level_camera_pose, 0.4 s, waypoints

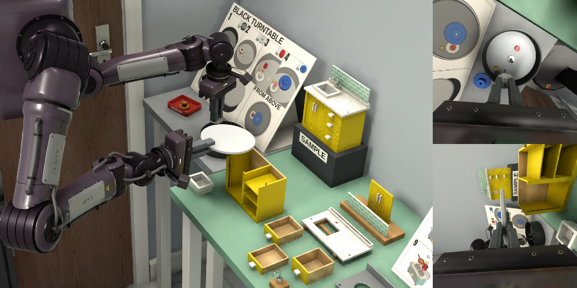R 13 980 1431, 76 11 64, -9 99 -7, 7. L 34 1067 1712, -1 100 0, -60 0 -80, 13. Base. Camera 1154, 2 56 83, 100 -3 0
R503745608576511564491599493007 L509767678499600500440500420013 B500500500

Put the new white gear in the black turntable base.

R503745608576511564491599493000 L510768677500600500438500421000
